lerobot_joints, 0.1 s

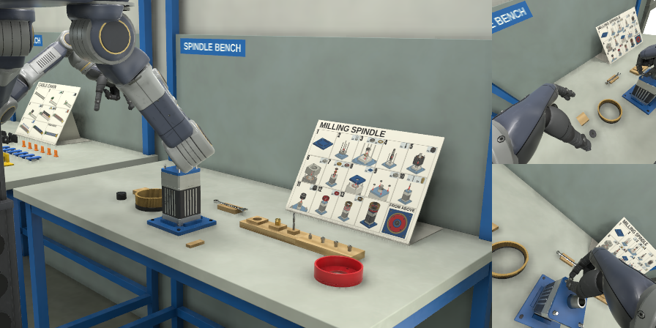R joints 6 40 -65 94 4 -92 61, 475 29 1038, 0 0 -100, 100 -1 0, 0, tips 15 37 124, 16 57 125, 7 45 63, -10 43 56, -22 41 51. L joints 75 51 -51 92 75 -91 -9, 463 351 1150, -9 -33 -94, -97 26 0, 96, tips 15 8 124, 24 -102 126, 6 -102 125, -10 -40 66, -21 -40 59. Torso joints 750. Base. Camera -551 -1220 1382, 70 68 -22, 70 -71 1
{"right_j1.pos": 6.2, "right_j2.pos": 39.7, "right_j3.pos": -65.3, "right_j4.pos": 94.3, "right_j5.pos": 4.2, "right_j6.pos": -92.2, "right_j7.pos": 61.1, "right_grip.pos": 0, "right_thumb_x.pos": 15.0, "right_thumb_y.pos": 37.2, "right_thumb_z.pos": 124.4, "right_index_x.pos": 16.3, "right_index_y.pos": 57.2, "right_index_z.pos": 125.5, "right_middle_x.pos": 6.6, "right_middle_y.pos": 45.0, "right_middle_z.pos": 62.7, "right_ring_x.pos": -10.1, "right_ring_y.pos": 42.8, "right_ring_z.pos": 55.8, "right_little_x.pos": -21.8, "right_little_y.pos": 41.4, "right_little_z.pos": 51.0, "left_j1.pos": 74.5, "left_j2.pos": 51.5, "left_j3.pos": -50.8, "left_j4.pos": 92.2, "left_j5.pos": 75.1, "left_j6.pos": -91.2, "left_j7.pos": -9.1, "left_grip.pos": 99, "left_thumb_x.pos": 15.4, "left_thumb_y.pos": 8.2, "left_thumb_z.pos": 124.3, "left_index_x.pos": 23.8, "left_index_y.pos": -102.2, "left_index_z.pos": 125.5, "left_middle_x.pos": 6.2, "left_middle_y.pos": -102.4, "left_middle_z.pos": 125.4, "left_ring_x.pos": -9.8, "left_ring_y.pos": -40.1, "left_ring_z.pos": 66.2, "left_little_x.pos": -21.2, "left_little_y.pos": -39.6, "left_little_z.pos": 59.3, "t1.pos": 750.3, "forward.pos": 0.0, "left.pos": 0.0, "turn_left.pos": 0.0}

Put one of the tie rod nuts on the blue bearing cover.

{"right_j1.pos": 6.2, "right_j2.pos": 39.7, "right_j3.pos": -65.3, "right_j4.pos": 94.3, "right_j5.pos": 4.2, "right_j6.pos": -92.2, "right_j7.pos": 61.1, "right_grip.pos": 0, "right_thumb_x.pos": 18.0, "right_thumb_y.pos": 48.2, "right_thumb_z.pos": 121.4, "right_index_x.pos": 17.8, "right_index_y.pos": 47.0, "right_index_z.pos": 121.7, "right_middle_x.pos": 6.5, "right_middle_y.pos": 45.0, "right_middle_z.pos": 62.5, "right_ring_x.pos": -10.2, "right_ring_y.pos": 43.1, "right_ring_z.pos": 55.6, "right_little_x.pos": -21.1, "right_little_y.pos": 40.6, "right_little_z.pos": 51.6, "left_j1.pos": 74.5, "left_j2.pos": 51.5, "left_j3.pos": -50.8, "left_j4.pos": 92.2, "left_j5.pos": 75.1, "left_j6.pos": -91.2, "left_j7.pos": -9.1, "left_grip.pos": 99, "left_thumb_x.pos": 15.4, "left_thumb_y.pos": 8.3, "left_thumb_z.pos": 124.3, "left_index_x.pos": 23.7, "left_index_y.pos": -101.6, "left_index_z.pos": 125.3, "left_middle_x.pos": 6.1, "left_middle_y.pos": -103.1, "left_middle_z.pos": 125.3, "left_ring_x.pos": -9.9, "left_ring_y.pos": -40.6, "left_ring_z.pos": 65.6, "left_little_x.pos": -21.8, "left_little_y.pos": -39.7, "left_little_z.pos": 58.8, "t1.pos": 750.3, "forward.pos": 0.2, "left.pos": 0.0, "turn_left.pos": 0.0}
